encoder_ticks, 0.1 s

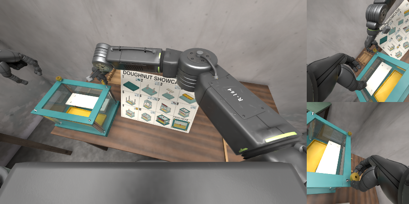R joints 84 -12 -93 66 64 -55 38, 505 246 240, 0 0 -100, 66 75 0, 18, tips 12 22 104, 20 53 105, 5 54 105, -9 36 47, -18 35 43. L joints 75 104 -60 119 106 -65 -8, 392 408 388, 1 0 -100, -91 42 0, 34, tips 13 -16 105, 20 -62 105, 5 -63 105, -8 -34 56, -19 -34 49. Torso joints 792. Base. Head 0 58. Camera 123 3 667, 52 0 -85, 0 -100 0
3008,1906,988,2797,2780,1425,2475,18,12,22,104,20,53,105,5,54,105,-9,36,47,-18,35,43,2904,3232,1369,3405,3249,1308,1956,34,13,-16,105,20,-62,105,5,-63,105,-8,-34,56,-19,-34,49,792,0,0,2048,2048,2712

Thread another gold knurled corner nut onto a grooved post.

2983,1906,988,2794,2754,1432,2471,3,14,32,102,19,47,103,5,50,104,-9,36,46,-18,35,43,2904,3232,1368,3405,3249,1309,1956,34,13,-16,105,20,-62,105,5,-63,105,-8,-34,56,-18,-34,48,792,0,0,2048,2048,2712
